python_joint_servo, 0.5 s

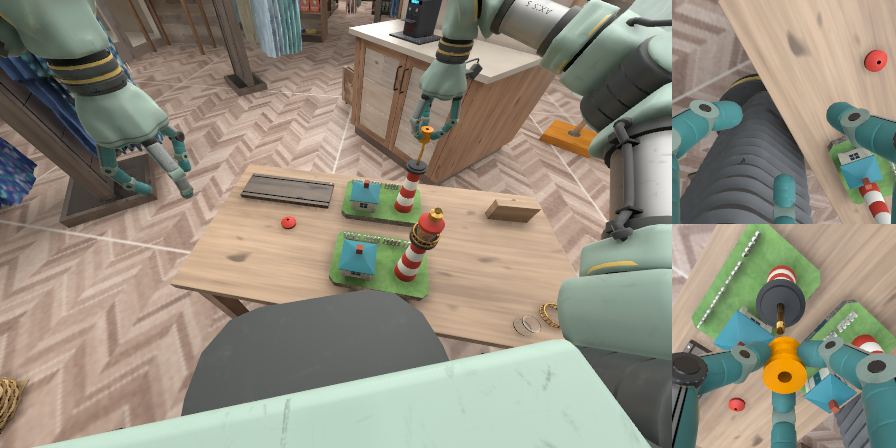R joints 109 41 -96 73 -123 125 -1, 572 -317 1046, 0 0 -100, -98 19 0, 23, tips 0 -19 146, 17 9 146, -17 9 146. L joints 111 44 -86 107 -117 131 2, 444 221 1078, 0 1 -100, 96 -27 0, 68, tips 0 42 147, 37 -21 147, -37 -21 147. Torso joints 311. Base. Camera 101 -13 1339, 61 -10 -79, -17 -99 0
right.servo_j([1.901, 0.718, -1.674, 1.266, -2.139, 2.187, -0.025])
right.gripper.move(0.023)
right.move_thumb(0.000, -0.019, 0.146)
right.move_index(0.017, 0.009, 0.146)
right.move_middle(-0.017, 0.009, 0.146)
left.servo_j([1.946, 0.773, -1.496, 1.863, -2.048, 2.288, 0.032])
left.gripper.move(0.068)
left.move_thumb(0.000, 0.042, 0.147)
left.move_index(0.037, -0.021, 0.147)
left.move_middle(-0.037, -0.021, 0.147)
torso.move(0.311)
base.move(0.000, 0.000, 0.000)

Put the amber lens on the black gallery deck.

right.servo_j([1.868, 0.723, -1.672, 1.229, -2.135, 2.151, -0.047])
right.gripper.move(0.008)
right.move_thumb(0.000, -0.009, 0.141)
right.move_index(0.001, 0.000, 0.138)
right.move_middle(-0.001, 0.002, 0.138)
left.move_index(0.037, -0.020, 0.147)
left.move_middle(-0.036, -0.021, 0.147)
